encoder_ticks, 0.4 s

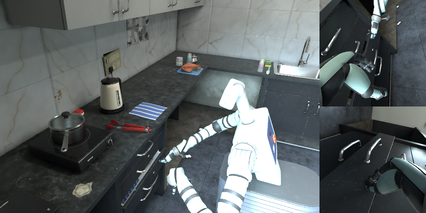R joints 60 38 -59 83 13 -19 -16, 661 -53 513, 82 0 -58, 1 100 0, 0, tips 12 34 104, 19 40 105, 4 40 104. L joints 15 62 4 131 92 -78 10, 457 268 642, 0 0 -100, -66 75 0, 52, tips 13 -7 104, 18 -72 106, 3 -71 106. Torso joints 48. Base. Camera 153 1144 1597, 36 -82 -45, -91 -41 2
2732,2482,1377,2990,2193,1834,1864,0,12,34,104,19,40,105,4,40,104,2220,2749,2098,3533,3093,1157,2165,52,13,-7,104,18,-72,106,3,-71,106,48,0,0,2048

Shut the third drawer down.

2748,2477,1367,2964,2200,1849,1861,0,12,37,103,19,40,105,4,40,104,2220,2748,2097,3532,3093,1157,2164,53,13,-7,104,18,-71,106,3,-71,106,48,0,0,2048
